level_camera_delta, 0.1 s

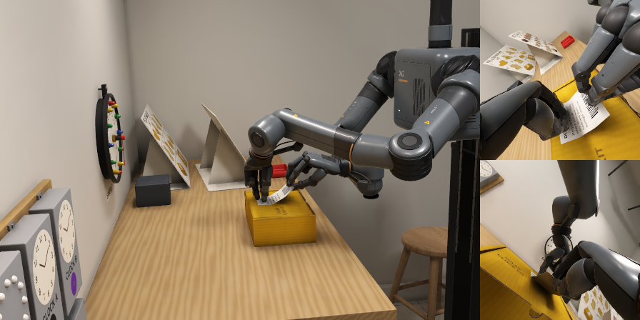R 125 407 1413, -77 63 12, -64 -77 -6, 1, tips 16 35 123, 24 51 125, 6 52 124, -14 43 56. L 41 440 1416, -1 100 -1, 25 -1 -97, 9, tips 17 -33 123, 25 -58 124, 6 -59 124, -13 -40 67. Base. Camera 1331, -1 23 97, 100 5 0

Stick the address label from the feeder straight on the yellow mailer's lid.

R505501501500500500522t501488500i502516502m500512501r500498504 L500510500500500499504t499500501i500496501m500497501r500500500 B500500500
